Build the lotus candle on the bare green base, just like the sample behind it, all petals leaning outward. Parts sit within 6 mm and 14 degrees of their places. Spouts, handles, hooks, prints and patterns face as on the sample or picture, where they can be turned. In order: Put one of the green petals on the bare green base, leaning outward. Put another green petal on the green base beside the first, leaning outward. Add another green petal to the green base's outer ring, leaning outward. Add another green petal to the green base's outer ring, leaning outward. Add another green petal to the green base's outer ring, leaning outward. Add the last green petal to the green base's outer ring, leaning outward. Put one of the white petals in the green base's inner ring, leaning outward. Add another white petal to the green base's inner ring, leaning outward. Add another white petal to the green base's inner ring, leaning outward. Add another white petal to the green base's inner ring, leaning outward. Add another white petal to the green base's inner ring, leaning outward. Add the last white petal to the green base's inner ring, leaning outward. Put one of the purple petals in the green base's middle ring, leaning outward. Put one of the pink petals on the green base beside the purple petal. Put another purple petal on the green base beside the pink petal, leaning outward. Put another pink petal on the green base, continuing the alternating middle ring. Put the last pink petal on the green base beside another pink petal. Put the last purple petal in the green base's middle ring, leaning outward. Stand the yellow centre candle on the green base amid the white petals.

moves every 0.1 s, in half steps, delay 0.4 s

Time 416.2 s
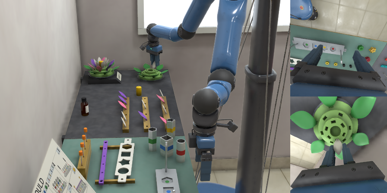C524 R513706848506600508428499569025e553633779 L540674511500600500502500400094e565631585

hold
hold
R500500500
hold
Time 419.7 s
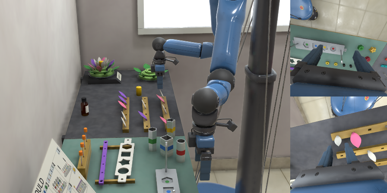C524 R516702749501600498501498400038e594644738 L540674511500600500502500400094e565631585

R499528498503498501500
R500538500504498502500
R502544499
R502536499500498500500
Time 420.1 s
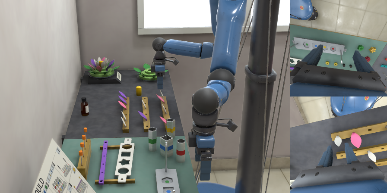C524 R516703749501600498501498400038e594644738 L540674511500600500502500400094e565631585

R500522500
hold
R500502500
R500500500501500502497
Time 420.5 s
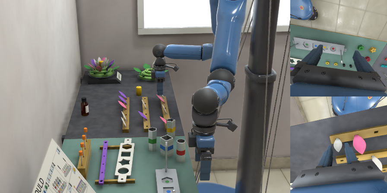C524 R516712749501600500503500400038e595644739 L540674511500600500502500400094e565631585

hold
hold
hold
R500500500500500500497
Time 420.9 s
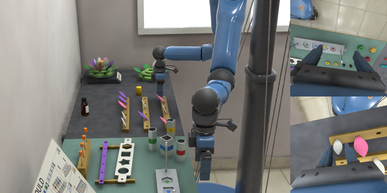C524 R516714749501600499503499400038e594644739 L540674511500600500502500400094e565631585

hold
R500500500500500500497
hold
R500498500500500500497
